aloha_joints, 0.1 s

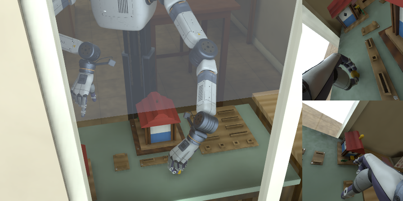R joints 78 16 -97 97 39 -78 90, 558 25 200, 0 0 -100, 100 0 0, 66, tips 15 -9 124, 15 100 125, 6 43 74, -10 40 66, -21 39 59. L joints 46 40 -54 36 107 -51 -77, 620 418 19, 0 -1 -100, -71 71 -1, 18, tips 15 -29 124, 24 -63 125, 6 -62 125, -10 -40 63, -22 -39 57. Torso joints 830. Base. Camera 1617 663 1066, -77 -27 -57, -30 95 -4
[0.807, 0.705, -0.938, 0.627, 1.863, -0.896, -1.336, 0.19, 0.015, -0.029, 0.124, 0.024, -0.063, 0.125, 0.006, -0.062, 0.125, -0.010, -0.040, 0.063, -0.022, -0.039, 0.057, 1.356, 0.281, -1.698, 1.693, 0.686, -1.368, 1.563, 0.68, 0.015, -0.009, 0.124, 0.015, 0.100, 0.125, 0.006, 0.043, 0.074, -0.010, 0.040, 0.066, -0.021, 0.039, 0.059, 0.830, 0.000, 0.000, 0.000]

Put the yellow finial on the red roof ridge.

[0.825, 0.736, -1.007, 0.667, 1.910, -0.878, -1.313, 0.03, 0.015, -0.035, 0.123, 0.024, -0.059, 0.124, 0.006, -0.058, 0.124, -0.010, -0.040, 0.061, -0.021, -0.040, 0.055, 1.356, 0.281, -1.697, 1.693, 0.687, -1.369, 1.563, 0.68, 0.015, -0.009, 0.124, 0.015, 0.102, 0.125, 0.006, 0.043, 0.073, -0.010, 0.040, 0.066, -0.021, 0.040, 0.059, 0.830, 0.000, 0.000, 0.000]
